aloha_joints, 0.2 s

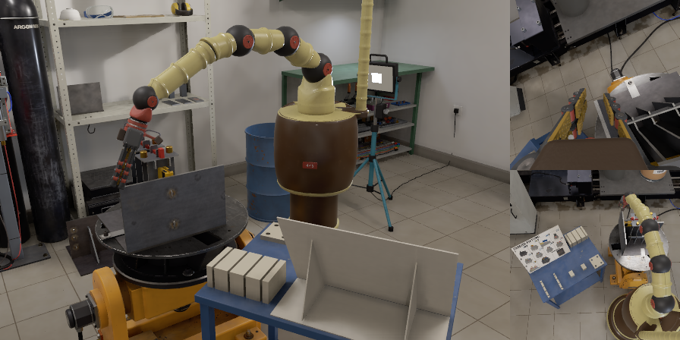R joints 36 57 18 42 -5 38 30, 765 -557 887, 30 -29 -91, -87 -47 -14, 36. Torso joints 225. Base. Camera 2057 209 1439, -91 -22 -34, -23 97 -1
[0.633, 0.992, 0.315, 0.741, -0.085, 0.659, 0.532, 0.27, 0.225, 0.000, 0.000, 0.000]

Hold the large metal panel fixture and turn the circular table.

[0.633, 1.015, 0.323, 0.734, -0.089, 0.634, 0.535, 0.27, 0.225, 0.000, 0.000, 0.000]
